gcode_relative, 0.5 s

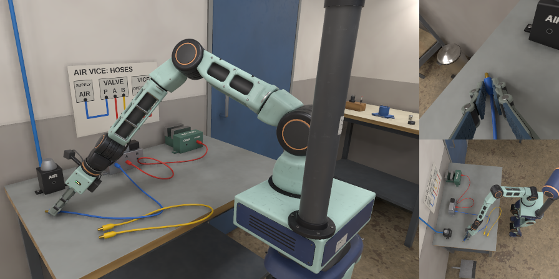R 621 419 23, 46 49 -74, 73 -68 0, 15. Base. Camera -303 623 540, 69 -65 -32, -68 -73 1

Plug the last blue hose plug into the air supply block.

G91 G1 X1.3 Y-0.7 Z26.0 A0.3 B0.0 C-6.3 S0.0
